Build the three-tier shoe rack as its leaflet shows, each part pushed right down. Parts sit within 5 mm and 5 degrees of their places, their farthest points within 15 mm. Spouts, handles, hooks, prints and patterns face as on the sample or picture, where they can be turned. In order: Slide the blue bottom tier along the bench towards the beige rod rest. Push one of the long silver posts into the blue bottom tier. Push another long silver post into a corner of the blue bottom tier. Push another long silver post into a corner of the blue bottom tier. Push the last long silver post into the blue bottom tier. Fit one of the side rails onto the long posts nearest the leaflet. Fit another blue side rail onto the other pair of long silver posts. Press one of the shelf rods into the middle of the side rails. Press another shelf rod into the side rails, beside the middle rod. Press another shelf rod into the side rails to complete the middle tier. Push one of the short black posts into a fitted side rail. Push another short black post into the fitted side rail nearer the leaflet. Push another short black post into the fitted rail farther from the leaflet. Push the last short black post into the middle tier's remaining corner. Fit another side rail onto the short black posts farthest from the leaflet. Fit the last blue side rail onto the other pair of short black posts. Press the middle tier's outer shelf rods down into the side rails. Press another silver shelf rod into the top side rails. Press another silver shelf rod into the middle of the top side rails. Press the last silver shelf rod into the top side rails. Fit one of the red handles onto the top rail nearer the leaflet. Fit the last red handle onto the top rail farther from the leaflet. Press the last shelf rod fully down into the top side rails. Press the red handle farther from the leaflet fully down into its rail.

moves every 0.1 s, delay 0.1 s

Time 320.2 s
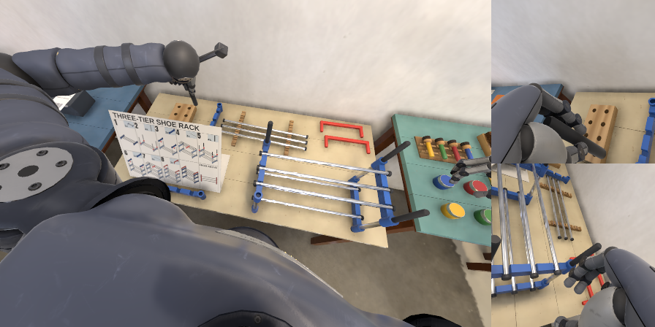C564 R638601283500600500436500577036t515521624i524572626m506572625r490540566l479540560e635558194 L458602370495599516549516415008t515466624i524445625m506443626r490457556l478458551e393554316 E525563

B500500462
B500500482
L496501501
R498499503
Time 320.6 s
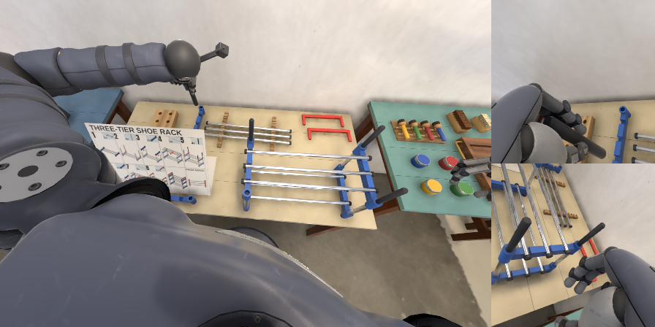C564 R638601284500600500436500577036t515521624i524572626m506572625r490540566l479540560e634558192 L458602370495599516550516415008t515466624i524445625m506443626r490457556l478458551e395554319 E525563

hold
hold
R501501499
L500500500
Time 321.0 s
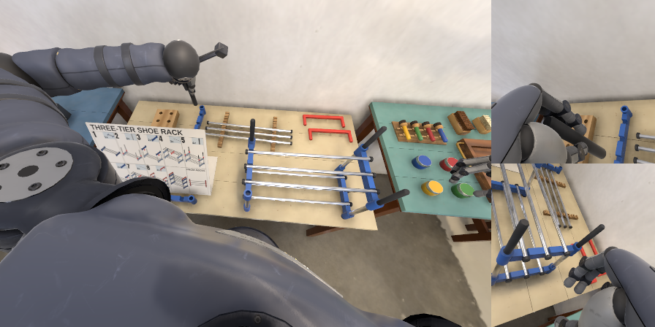C564 R638601284500600500436500577036t515521624i524572626m506572625r490540566l479540560e634558192 L458602370495599516549516415008t515466624i524445625m506443626r490457556l478458551e394554319 E525563

hold
Lt500489497m500506497
hold
hold
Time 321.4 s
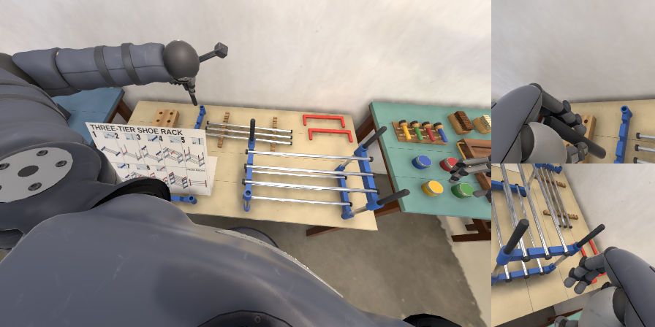C564 R638601284500600500436500577036t515521624i524572626m506572625r490540566l479539560e634558192 L458602370495599516549516415008t515467624i524445625m506443625r490457556l478458551e395554319 E525563

L501494499497504502500
L502488498493509504500
L505488495489514505500
L508491490486519507500
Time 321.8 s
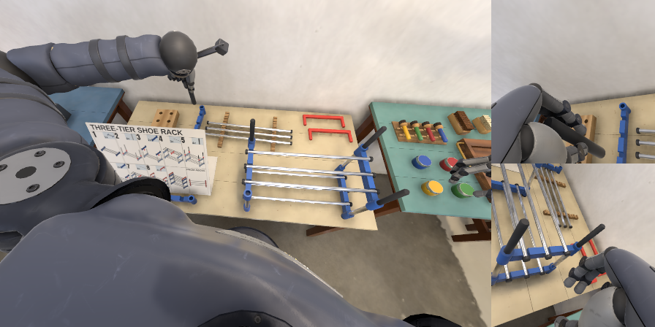C564 R638601284500600500436500577036t515521624i524572626m506572625r490540566l479539560e634558192 L458599369492599510541512410008t515467624i524445625m506443625r490457556l478458551e394553319 E525563

L511494485484521507500
L513498481484522507500
L515500480485523506500
L515501478486523505500
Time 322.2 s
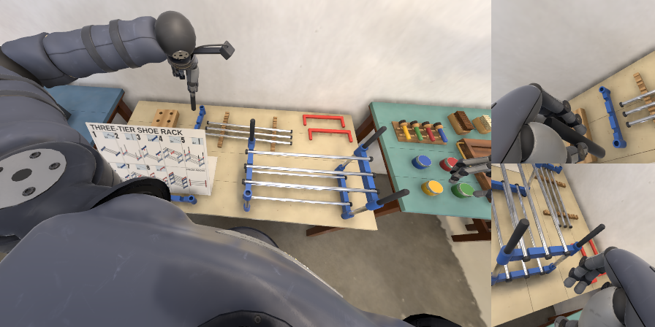C564 R638601284500600500436500577036t515521624i524572626m506572625r490540566l479539560e634558192 L464597360480597489505490401008t515467624i524445625m506443625r490457556l478458551e396552320 E525563

L515501478486524505500
L515500478486524504500
L515500477486524503500
L515501477487525502500
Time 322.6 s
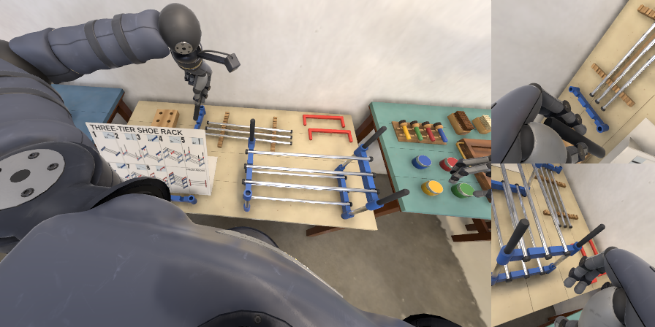C564 R638601284500600500436500577036t515521624i524572626m506572625r490540566l479539560e634558192 L469597351469593480476472407008t515467624i524445625m506443625r490457556l478458551e398552322 E525563

L515501477488525501500e507496506
L515501476488525500500e508497506
L515500476488525499500
L515500475488525498500
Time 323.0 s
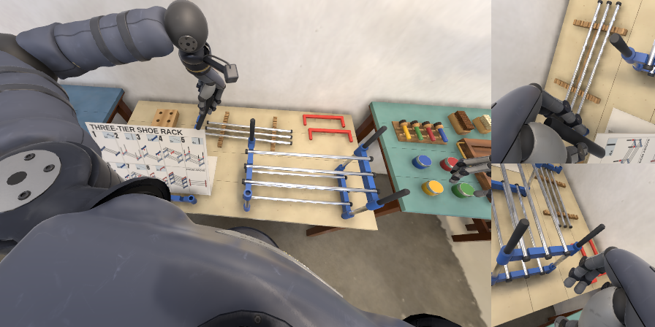C564 R638601284500600500436500577036t515521624i524572626m506572625r490540566l479539560e634558192 L475597341459588477444456430008t515467624i524445625m506443625r490457556l478458551e401551325 E525563

L515500475489525497500
L515500475490526496500
L515500475491526495500
L514500475491525494500
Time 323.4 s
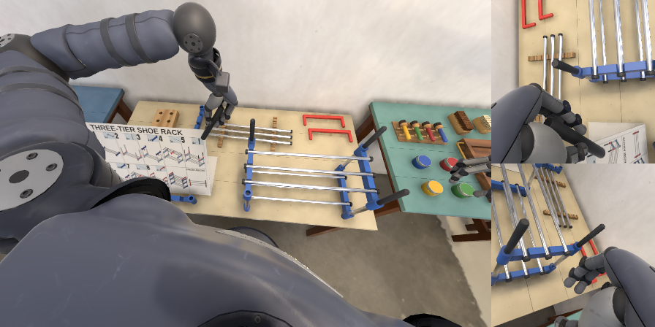C564 R638601284500600500436500577036t515521624i524572626m506572625r490540566l479539560e634558192 L482597329454587481419450469008t515467624i524445625m506443625r490457556l478458551e405553328 E525563

L514500474491525492500
L514500474491525491500
L514500474492525490500
L514500474492524489500
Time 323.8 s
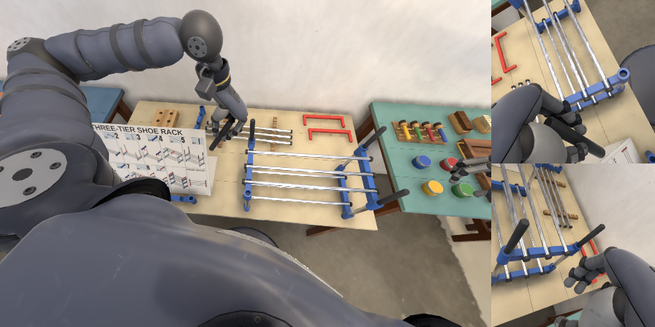C564 R638601284500600500436500577036t515521624i524572626m506572625r490540566l479539560e634558192 L488597319458590486409458503008t515467624i524445625m506443625r490457556l478458551e407555329 E525563

L514499474493523488500e503506502
L513499474493523486500e504504501
L513500473494523485500
L513500474494522484500
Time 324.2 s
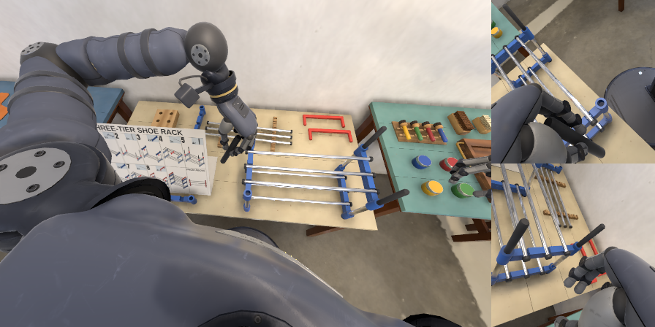C564 R638601284500600500436500577036t515521624i524572626m506572625r490540566l479540560e634558192 L495597306474596489412481544008t515467624i524445625m506443625r490457556l478458551e410558331 E525563

L513500474495521482500
L513500474495520481500
L511500478496518481500
L507501483497516482500
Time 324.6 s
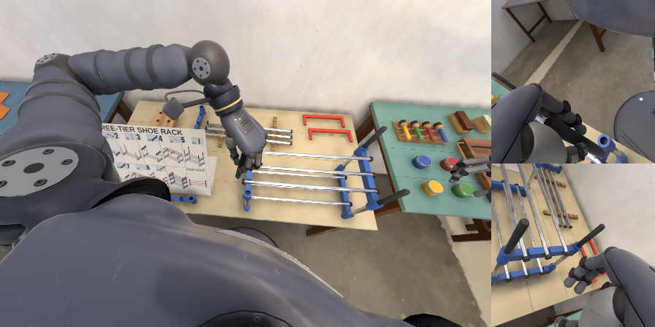C564 R638601284500600500436500577036t515521624i524572626m506572625r490540566l479540560e634558192 L501597296494599487426504567008t515467624i524445625m506443625r490457556l478458551e411563330 E525563

L505509487498511488500
L505517489499504495500
L504514493
L502505498500500500500
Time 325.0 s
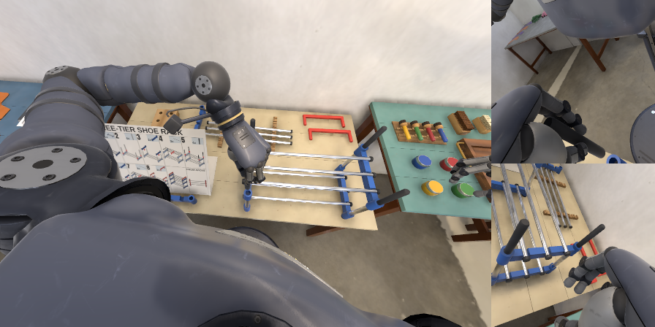C564 R638601284500600500436500577036t515521624i524572626m506572625r490540566l479539560e634558192 L504602290507599485436516575008t515467624i524445625m506443625r490457556l478458551e410568328 E525563

hold
hold
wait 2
L500512499502500501500
L500523499504500502500
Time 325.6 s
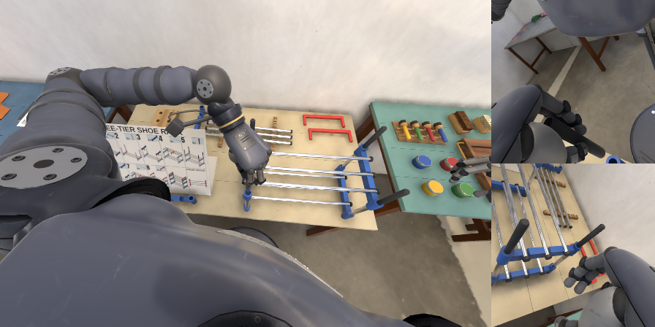C564 R638601284500600500436500577036t515521624i524572626m506572625r490540566l479540560e634558192 L504602290507599485436516575008t515467624i524445625m506443625r490457556l478458551e411569328 E525563

L500524499504500502500
L500519500
L500511500
L500505500
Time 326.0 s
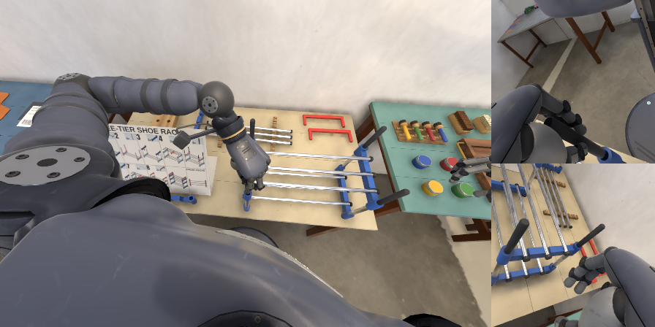C564 R638601284500600500436500577036t515521624i524572626m506572625r490540566l479539560e634558192 L504611290505599490436511576008t515467624i524445625m506443625r490457556l478458551e411572328 E525563

L500502500
L500502500
L500504500
L500505500
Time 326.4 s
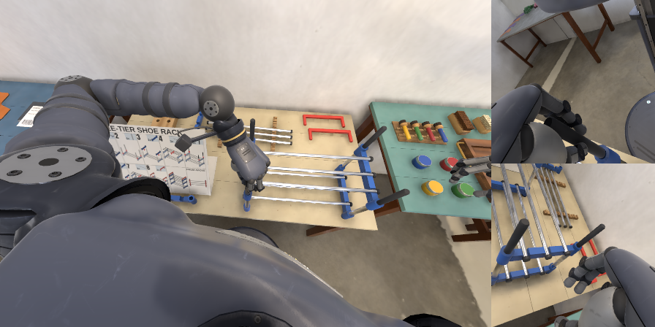C564 R638601284500600500436500577036t515521624i524572626m506572625r490540566l479539560e634558192 L504613290505599490436511576008t515467624i524445625m506443625r490457556l478458551e411573328 E525563

hold
hold
hold
L499502500499500498500
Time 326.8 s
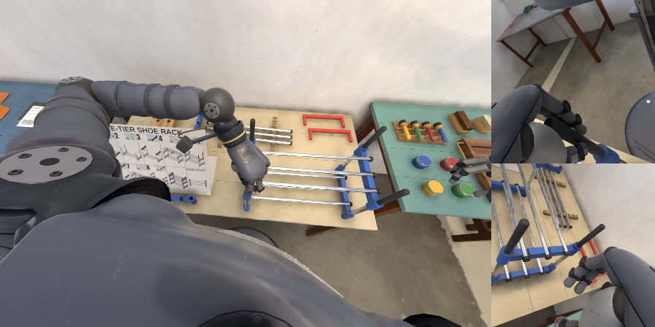C564 R638601284500600500436500577036t515521624i524572626m506572625r490540566l479539560e634558192 L504614290505599490436511576008t515467624i524445625m506443625r490457556l478458551e411573327 E525563

L498504500499500496500
L498507499499500497500
L498510499
L499513500
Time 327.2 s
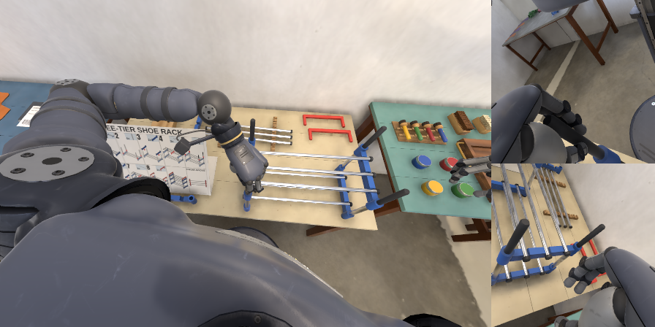C564 R638601284500600500436500577036t515521624i524572626m506572625r490540566l479540560e634558193 L504616290509599488436515576007t515466624i524445625m506443625r490457556l478458551e409574326 E525563

L500514501
L500514501
L500515501
L499516501
